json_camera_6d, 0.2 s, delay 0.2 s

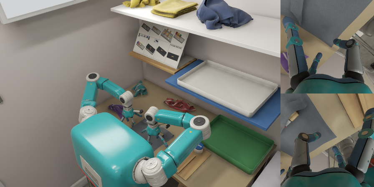R 86 288 1423, 9 80 59, -66 49 -57, 46, tips 0 -30 123, 96 0 108, 0 30 123, -96 0 108. L -69 197 1566, 9 80 59, 54 46 -70, 46, tips 0 30 123, 91 0 113, 0 -30 123, -97 0 108. Base. Camera 1153, -8 -80 -59
{"right": {"position": [0.086, 0.288, 1.423], "rotation": [0.745, 0.341, -0.573, -0.661, 0.493, -0.565], "gripper": 0.046, "thumb": [0.000, -0.030, 0.123], "index": [0.096, 0.000, 0.108], "middle": [0.000, 0.030, 0.123], "ring": [-0.096, 0.000, 0.108]}, "left": {"position": [-0.069, 0.197, 1.566], "rotation": [0.836, -0.382, 0.395, 0.542, 0.460, -0.703], "gripper": 0.046, "thumb": [0.000, 0.030, 0.123], "index": [0.091, 0.000, 0.113], "middle": [0.000, -0.030, 0.123], "ring": [-0.097, 0.000, 0.108]}, "base": [0.000, 0.000, 0.000]}

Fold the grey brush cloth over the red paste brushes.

{"right": {"position": [0.081, 0.291, 1.425], "rotation": [0.868, 0.231, -0.440, -0.489, 0.553, -0.674], "gripper": 0.060, "thumb": [0.000, -0.037, 0.123], "index": [0.096, 0.000, 0.108], "middle": [0.000, 0.037, 0.123], "ring": [-0.096, 0.000, 0.108]}, "left": {"position": [-0.070, 0.205, 1.565], "rotation": [0.818, -0.395, 0.418, 0.569, 0.448, -0.690], "gripper": 0.060, "thumb": [0.000, 0.037, 0.123], "index": [0.095, 0.000, 0.109], "middle": [0.000, -0.037, 0.123], "ring": [-0.096, 0.000, 0.109]}, "base": [0.000, 0.000, 0.000]}
